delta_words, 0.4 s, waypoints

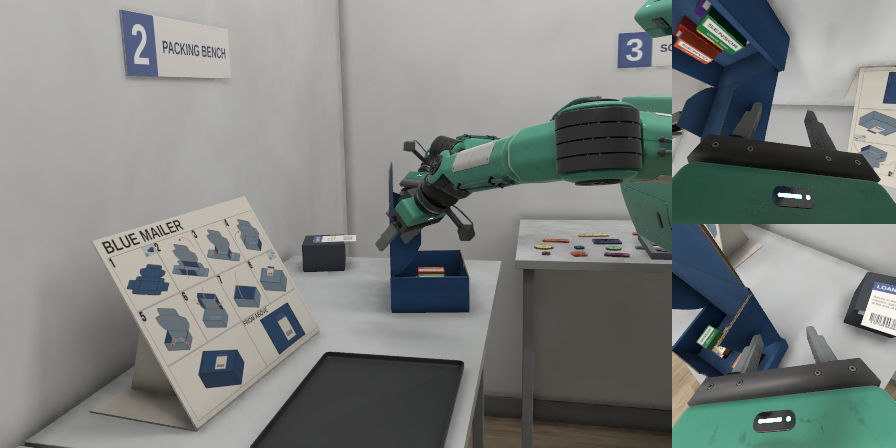R 144 288 1617, -63 67 -39, -51 2 86, 65. L 106 287 1323, -49 68 55, -73 3 -68, 64. Base. Camera 449, -1 19 98, 100 4 0

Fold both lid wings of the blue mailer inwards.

R left 23 near 24 tipnear 1 ccw 24 close 9 L left 17 away 31 tipaway 1 cw 23 close 8 B500500500
